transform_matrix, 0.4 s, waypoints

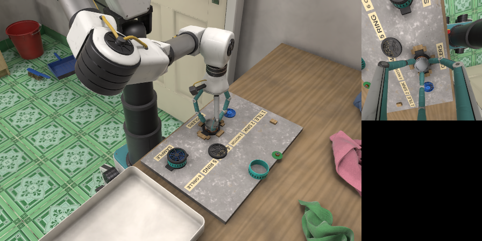R 345 55 48, 0 0 -100, -80 60 0, 41, tips 0 -26 199, 24 14 199, -23 14 200. Base. Camera 853 -524 782, -55 48 -69, 66 75 -1
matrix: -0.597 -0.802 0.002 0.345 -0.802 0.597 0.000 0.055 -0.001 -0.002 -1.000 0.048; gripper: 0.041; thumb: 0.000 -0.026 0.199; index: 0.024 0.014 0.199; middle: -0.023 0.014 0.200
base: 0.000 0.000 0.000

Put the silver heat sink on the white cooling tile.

matrix: -0.597 -0.802 0.002 0.344 -0.802 0.597 0.000 0.055 -0.001 -0.002 -1.000 0.038; gripper: 0.026; thumb: 0.000 -0.018 0.197; index: 0.014 0.008 0.196; middle: -0.012 0.007 0.196
